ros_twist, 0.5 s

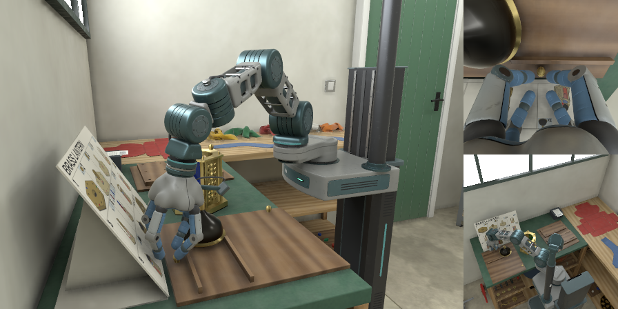R 640 383 47, 20 0 -98, 67 73 14, 36, tips 0 -28 157, 27 0 157, 0 27 157, -27 0 157. Base. Camera 693 1013 394, -28 -93 -24, -96 30 -1

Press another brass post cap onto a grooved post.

twist: {linear: {x: 0.001, y: 0.001, z: -0.025}, angular: {x: 0.00, y: 0.00, z: 0.00}}
gripper: {position: 0.034}
thumb: {thumb_x: 0.000, thumb_y: 0.003, thumb_z: -0.001}
index: {index_x: -0.005, index_y: 0.000, index_z: 0.001}
middle: {middle_x: 0.000, middle_y: -0.003, middle_z: 0.000}
ring: {ring_x: 0.005, ring_y: 0.000, ring_z: 0.000}
cmd_vel: {linear: {x: 0.000, y: 0.000}, angular: {z: 0.000}}
